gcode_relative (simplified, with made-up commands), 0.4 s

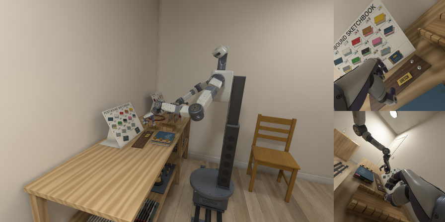R 480 -39 161, 12 64 -76, 13 75 65, 14, tips 15 32 124, 24 62 125, 7 61 125, -10 40 66, -21 39 59. L 581 358 112, 0 0 -100, -100 1 0, 31, tips 16 -14 110, 16 -76 108, 6 -44 74, -10 -40 66, -21 -39 60. Base. Camera 41 1583 590, 29 -92 -25, -95 -31 5

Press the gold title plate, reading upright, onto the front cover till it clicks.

T1 G91 G1 X0.0 Y0.0 Z0.0 A0.0 B0.0 C0.0 S14.2
T2 G91 G1 X9.9 Y-8.3 Z-70.5 A0.0 B-0.1 C0.4 S23.7
T2 M100 (thumb) 0.5 -3.5 0.2
T2 M100 (index) -0.2 0.9 0.4
